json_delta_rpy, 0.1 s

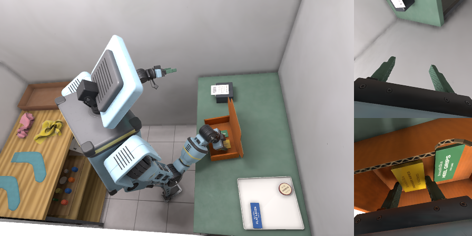R 469 -320 33, 35 -23 -91, 55 84 0, 54. L 530 213 231, 92 -22 -33, 0 84 -54, 79. Base. Camera 125 -663 1229, 18 49 -85, 77 -61 -19

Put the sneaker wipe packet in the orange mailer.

{"right": {"position": {"x": -0.5, "y": -0.1, "z": -3.6}, "grip": 0.47}}
